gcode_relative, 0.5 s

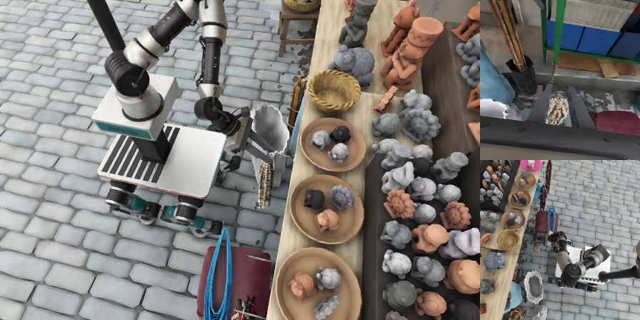R 516 -80 819, 72 -1 -70, 0 -100 1, 33. Camera 574 -600 1669, -15 48 -86, 97 24 -4

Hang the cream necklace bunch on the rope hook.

G91 G1 X0.3 Y6.9 Z-5.8 A0.0 B0.0 C0.0 S0.0
